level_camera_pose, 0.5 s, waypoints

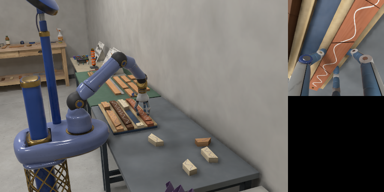R -31 757 1891, 0 100 0, 95 0 32, 59, tips 0 -37 151, 32 19 151, -32 20 151. Base. Camera 807, -1 32 95, 100 3 0
R492689723500600500595500532059t500500500i500500500m500500500 B500500500

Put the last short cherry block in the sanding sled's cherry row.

R493688723500600500595500532067t500495499i503501499m497501499
